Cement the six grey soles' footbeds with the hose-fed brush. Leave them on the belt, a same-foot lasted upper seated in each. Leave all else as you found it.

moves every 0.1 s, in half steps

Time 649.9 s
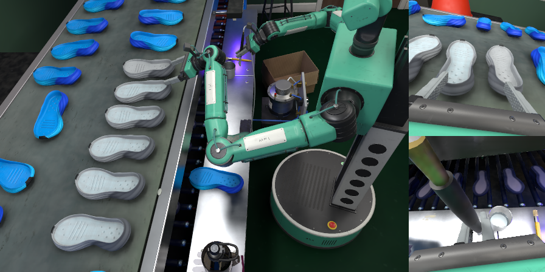C552 R510756589421561500499498600015e640735624 L438704502410541515517500599110e488721410

L538484601500502500500
L529488577
L516492541
hold
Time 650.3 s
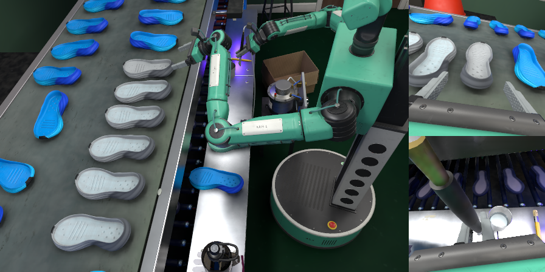C552 R510756589421561500499498600015e640734624 L444701520410541516517500598110e488719427

L501498496
hold
hold
hold
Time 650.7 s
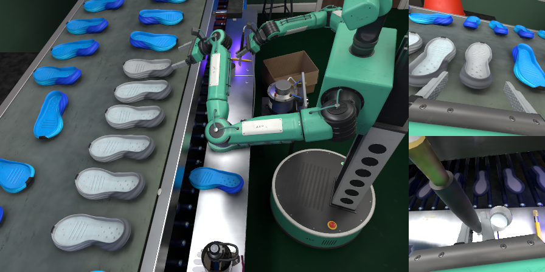C552 R510756589421561500499498600015e640734623 L444701520410541516517500598110e488719427

L473518504500502500500
L444540509
L424556513
L422558514
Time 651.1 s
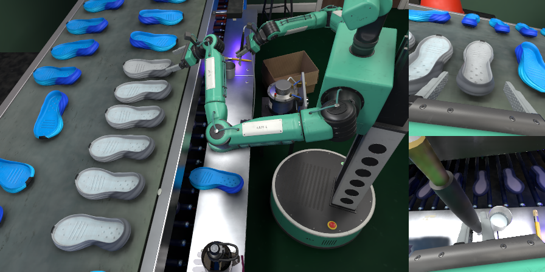C552 R510756589421561500499498600015e640734623 L434708522410541516518500598110e489721427

L428552514
L441542512
L460526508
L478514503502502501460
